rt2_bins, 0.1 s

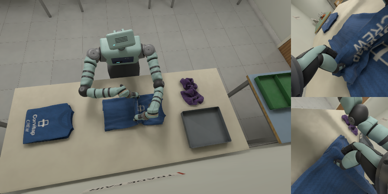R 476 63 63, 0 0 -100, 0 100 0, 2, tips 16 35 102, 19 50 105, 5 49 105. L 662 64 63, 0 0 -100, 0 100 0, 5, tips 14 -32 103, 17 -49 105, 4 -50 105. Base. Camera 957 3 1202, -38 12 -92, 16 99 6

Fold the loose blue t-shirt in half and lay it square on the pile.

0 128 135 135 128 128 128 255 128 128 128 128 128 128 128 128 128 128 134 135 128 128 128 255 128 128 128 128 128 128 128 128 128 128 128 128
